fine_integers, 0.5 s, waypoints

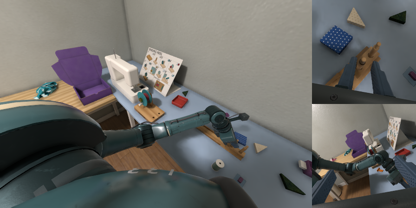R 363 -256 354, 24 97 -7, 93 -25 -27, 110. L 503 -145 67, 18 -66 -73, -96 -28 1, 28. Base. Head 32 43. Camera 100 44 537, 62 39 -68, 53 -85 0
36345,-25613,35391,-15366,-8944,-11582,11000,50321,-14497,6686,20548,-15297,8049,2768,0,0,0,5602,7461

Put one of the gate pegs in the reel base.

36341,-25607,35396,-15366,-8946,-11581,11000,50616,-15676,5049,20553,-15301,8070,2768,-4,-10,0,5597,7460
